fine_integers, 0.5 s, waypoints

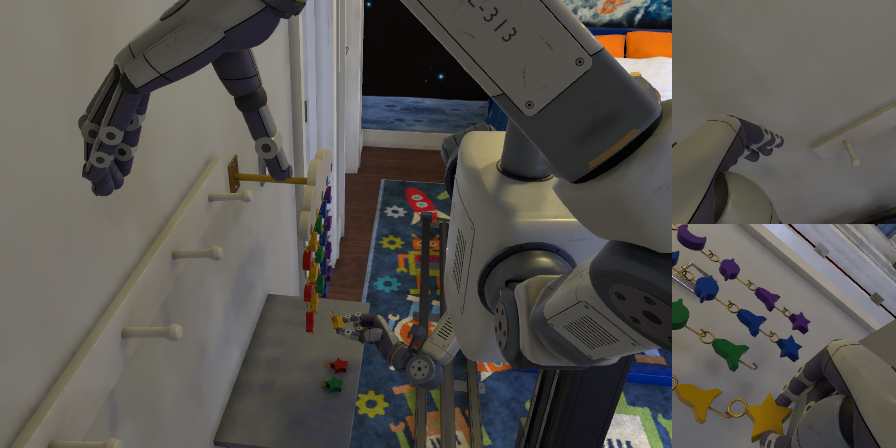R 300 -327 148, 99 -13 3, -13 -99 0, 12, tips 15 26 125, 16 61 125, 7 45 63, -10 43 56, -22 42 51. L 413 368 921, 0 0 -100, -100 0 0, 96, tips 15 12 123, 21 -106 124, 4 -106 125, -13 -107 122, -28 -104 102. Base. Camera 310 763 1120, 1 -85 -53, -100 -1 0
30005,-32699,14780,21175,-1389,21817,1177,1530,2643,12454,1560,6115,12540,683,4526,6312,-1010,4341,5575,-2168,4150,5089,41320,36822,92129,22225,-22203,16,9600,1503,1197,12309,2112,-10564,12424,401,-10617,12531,-1256,-10692,12153,-2815,-10435,10223,0,0,0

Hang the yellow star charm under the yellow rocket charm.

32221,-33392,14910,21217,-1216,22016,0,1634,3937,12147,1742,5031,12223,677,4473,6371,-1044,4288,5583,-2087,4075,5172,41348,36849,92116,22225,-22198,14,9600,1502,1197,12309,2112,-10564,12424,401,-10617,12531,-1257,-10692,12154,-2815,-10435,10223,-3,-6,1
